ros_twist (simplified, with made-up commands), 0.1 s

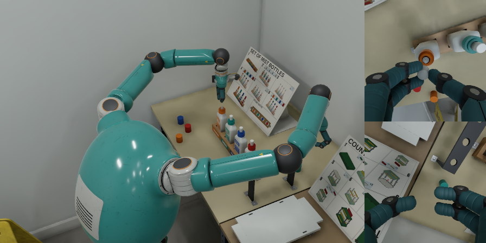R 585 -359 1033, 1 -1 -100, -21 98 -1, 22, tips 0 -20 129, 12 19 131, -12 19 130. L 581 137 1000, 5 6 -100, -62 -78 -7, 5, tips 0 12 144, 12 -12 146, -12 -9 145. Base. Camera -435 -943 2078, 45 63 -63, 77 -63 -8

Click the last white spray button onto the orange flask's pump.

right_twist: {linear: {x: 0.000, y: 0.000, z: 0.000}, angular: {x: 0.00, y: 0.00, z: 0.00}}
right_gripper: {position: 0.022}
right_thumb: {thumb_x: 0.000, thumb_y: 0.000, thumb_z: 0.000}
right_index: {index_x: 0.000, index_y: 0.000, index_z: 0.000}
right_middle: {middle_x: 0.000, middle_y: 0.000, middle_z: 0.000}
left_twist: {linear: {x: 0.000, y: 0.000, z: 0.000}, angular: {x: 0.00, y: 0.00, z: 0.00}}
left_gripper: {position: 0.000}
left_thumb: {thumb_x: 0.000, thumb_y: 0.000, thumb_z: 0.000}
left_index: {index_x: 0.000, index_y: 0.000, index_z: 0.000}
left_middle: {middle_x: 0.000, middle_y: 0.000, middle_z: 0.000}
cmd_vel: {linear: {x: 0.000, y: 0.000}, angular: {z: 0.00}}
